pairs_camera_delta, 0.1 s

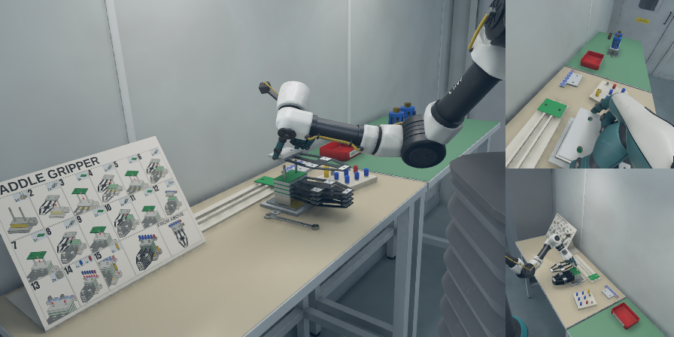R 96 -49 1250, -30 78 56, 65 -26 71, 57, tips 15 -2 124, 15 97 125, 7 45 63, -10 42 56, -22 42 51. Base. Camera 1394, -7 -94 -33

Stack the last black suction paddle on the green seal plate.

position x=+15 y=+4 z=+27 rotation rx=-0.6 ry=+0.2 rz=+0.4 grip=-15 thumb thumb_x=+1 thumb_y=+34 thumb_z=-1 index index_x=+2 index_y=-31 index_z=+0 middle middle_x=+0 middle_y=+0 middle_z=+0 ring ring_x=+0 ring_y=+0 ring_z=+0 little little_x=+0 little_y=+0 little_z=+0 | base forward=+0 left=+0 turn_left=+0.0
